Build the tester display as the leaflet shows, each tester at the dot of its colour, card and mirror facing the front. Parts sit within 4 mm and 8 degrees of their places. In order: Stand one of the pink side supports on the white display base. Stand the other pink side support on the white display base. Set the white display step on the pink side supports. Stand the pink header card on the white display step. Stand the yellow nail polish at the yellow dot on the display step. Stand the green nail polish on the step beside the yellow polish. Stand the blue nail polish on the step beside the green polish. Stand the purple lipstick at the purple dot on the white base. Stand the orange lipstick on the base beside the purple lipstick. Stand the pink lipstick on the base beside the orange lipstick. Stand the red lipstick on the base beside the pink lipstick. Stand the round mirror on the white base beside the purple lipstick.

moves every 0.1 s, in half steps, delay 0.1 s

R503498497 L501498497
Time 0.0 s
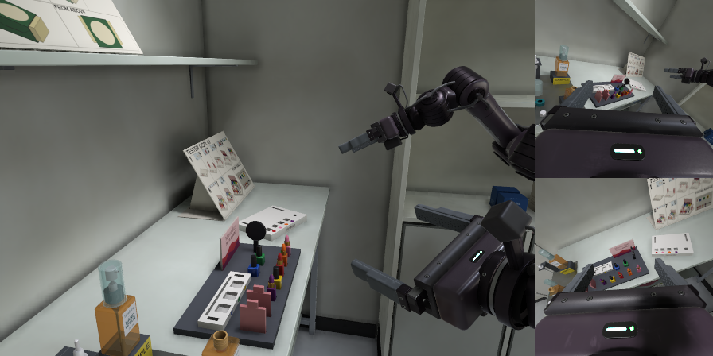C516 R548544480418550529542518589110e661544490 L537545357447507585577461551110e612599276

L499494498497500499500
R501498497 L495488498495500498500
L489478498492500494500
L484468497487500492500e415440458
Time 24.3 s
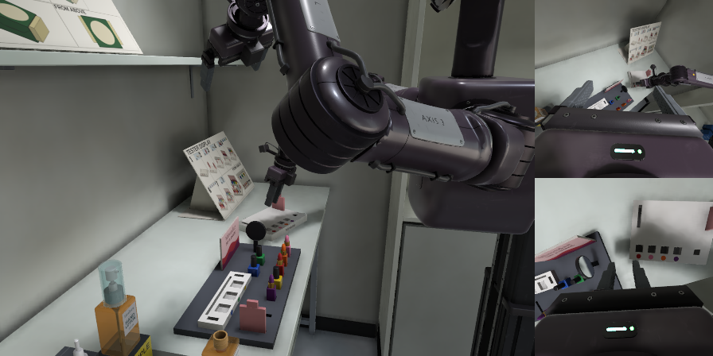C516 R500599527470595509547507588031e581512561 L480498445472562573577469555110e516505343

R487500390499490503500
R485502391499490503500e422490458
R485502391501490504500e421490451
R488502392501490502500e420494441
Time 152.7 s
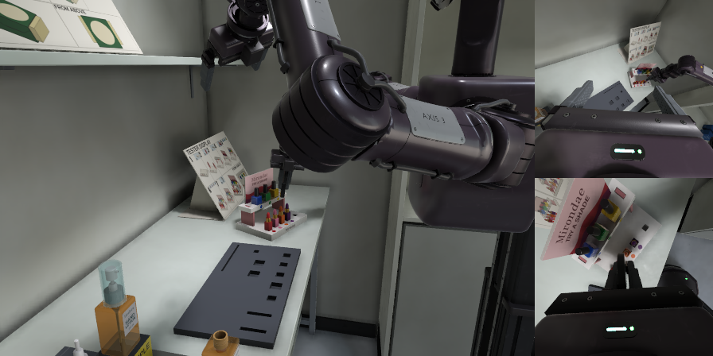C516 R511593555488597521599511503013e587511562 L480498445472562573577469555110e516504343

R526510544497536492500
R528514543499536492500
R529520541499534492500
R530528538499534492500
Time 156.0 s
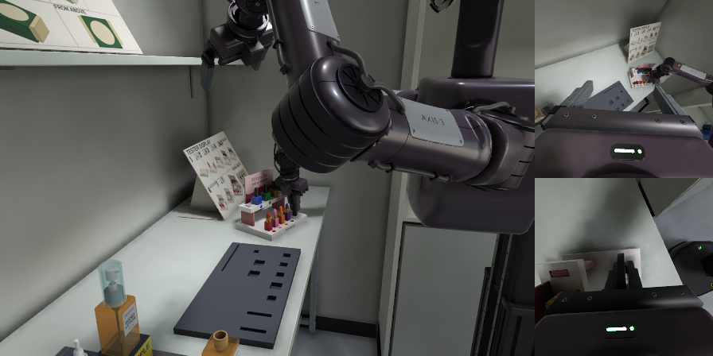C516 R523622574516597520579500439013e577519560 L480498445472562573577469555110e516505343

R501504497
hold
hold
R503498497500500500517
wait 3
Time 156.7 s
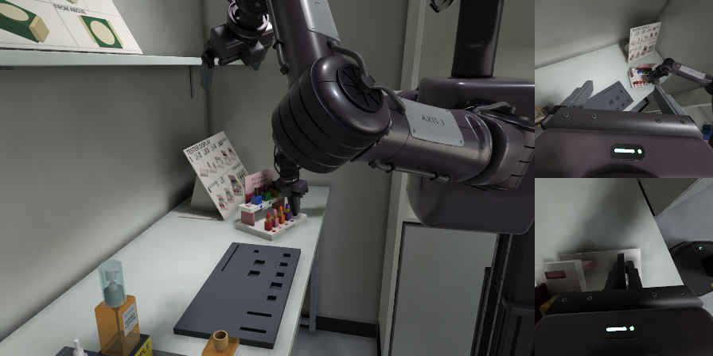C516 R523623574516597520579500439013e576519560 L480498445472562573577469555110e516505343

hold
hold
hold
hold
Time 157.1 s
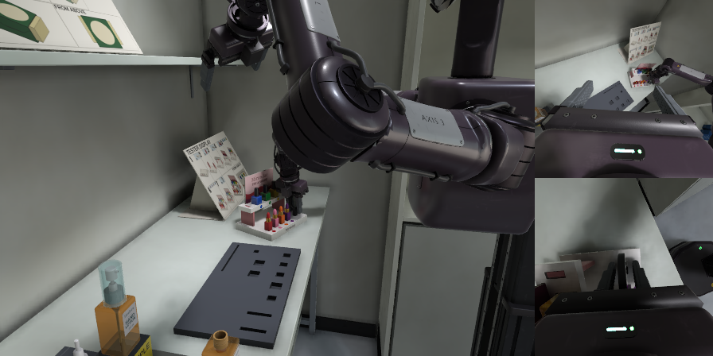C516 R523623574516597520579500439030e576519560 L480498445472562573577469555110e516505343

hold
hold
hold
hold
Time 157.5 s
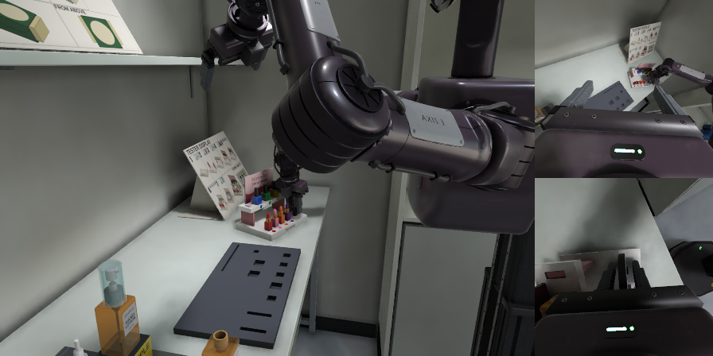C516 R523623574516597520579500439030e576519560 L480498445472562573577469555110e516505343

hold
R502488499
R501474497
R501456497
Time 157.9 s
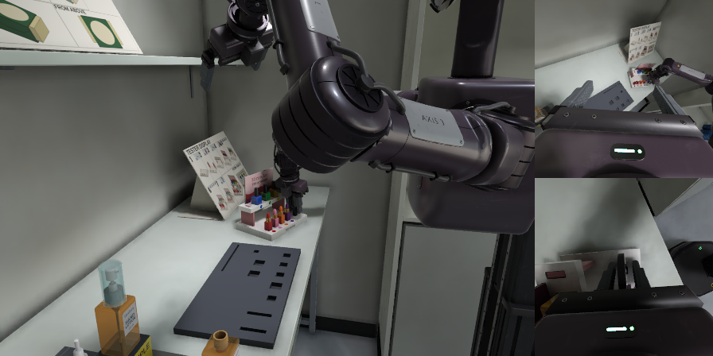C516 R523622574516597520579500439030e577519560 L480498445472562573577469555110e516505343

R501440497
R501430497
R503428497
R502438493500500500500e504470499
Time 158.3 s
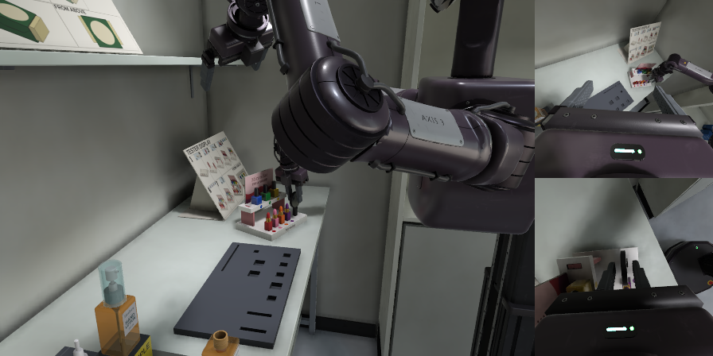C516 R523610574516597520579500439030e580515561 L480498445472562573577469555110e516505343

R498452484499500503510e496464495
R493464462494500506500e503472497
R491468438489500512520e513488502
R487470422483500519500e530498508
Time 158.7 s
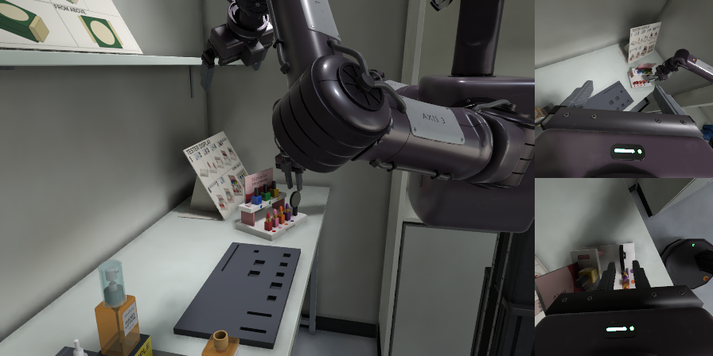C516 R522600570513597518579501439030e582509561 L480498445472562573577469556110e516505343

R486470412479500524500
R485472403480500522500
R488474398486500515500
R496480398498500501500e464474487
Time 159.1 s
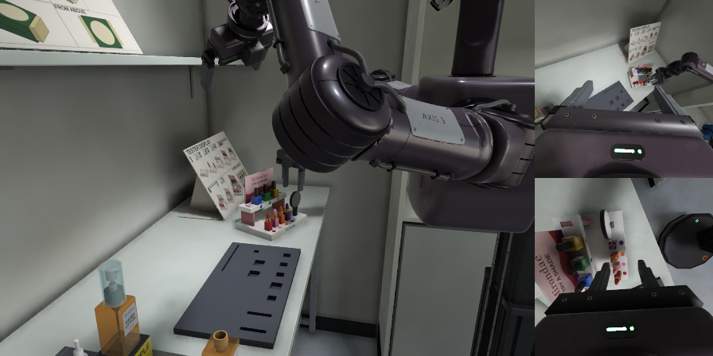C516 R519593551498600505579505439050e591510563 L480498445472562573577469555110e516505343

R506488402510500486500e424446470
R513494409520500478500e397426447
R520500417521500476500e390424428
R520506429516500480500e407444429
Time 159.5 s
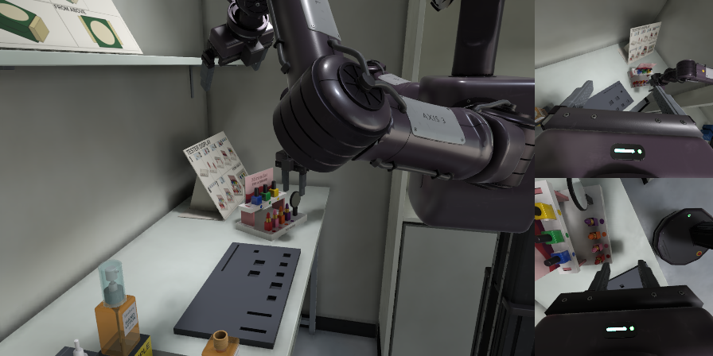C516 R519591530504599511579503439050e577500557 L480498445472562573577469556110e516505343

R518514443510500486500e430476446
R513518464506500494500
R507516483
R502510495
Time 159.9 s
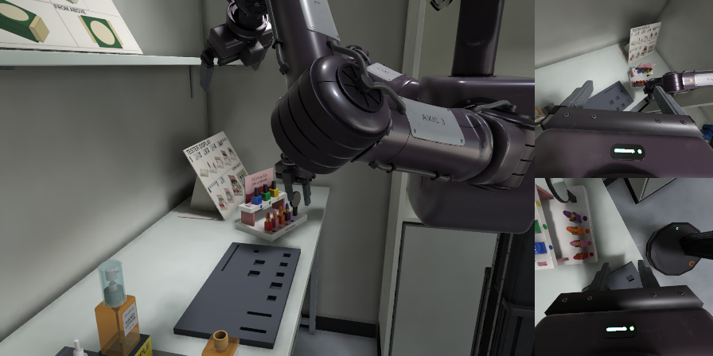C516 R522593518516597521579500439050e562492545 L480498444472562573577469555110e516504343

hold
hold
hold
hold
hold
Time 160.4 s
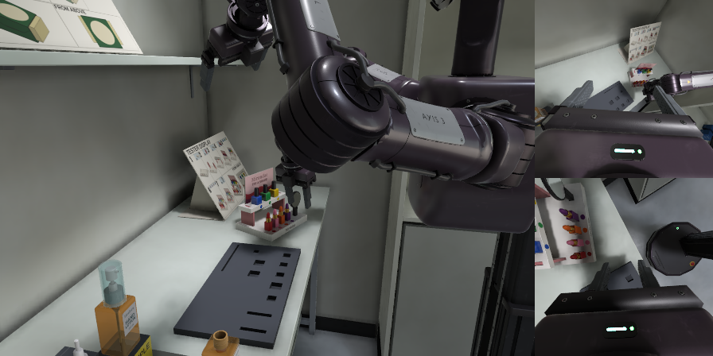C516 R522595517516597520579500439050e561493545 L480498444472562573577469555110e516505343

R503500501
hold
hold
hold
hold
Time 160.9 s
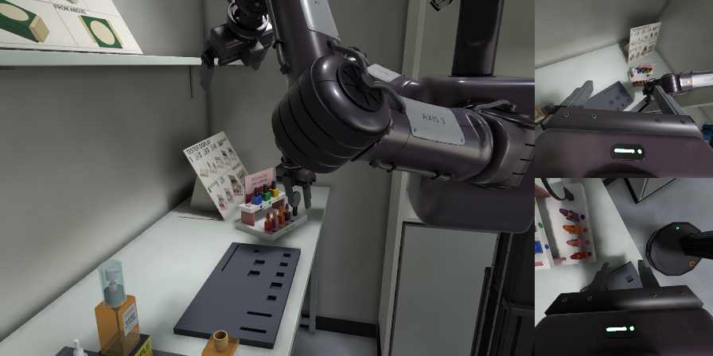C516 R522595517515597520579500439050e561493545 L480498444472562573577469555110e516505343

hold
hold
hold
hold
